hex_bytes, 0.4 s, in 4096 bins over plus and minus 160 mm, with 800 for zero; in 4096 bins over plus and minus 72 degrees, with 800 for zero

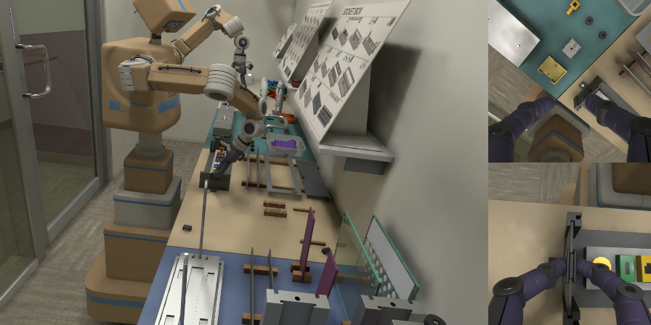R -39 562 1135, -49 87 7, 2 -7 100, 4, tips 0 -10 146, 0 11 146. L 2 346 1601, 0 100 0, 69 0 -72, 32, tips 0 24 146, 0 -24 147. Base. Camera 627, 5 40 91, 99 -12 0

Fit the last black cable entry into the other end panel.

7FC7FF80F800800800FFF80077A8468008C586D800800800800800800BEC800800800800800800800800800
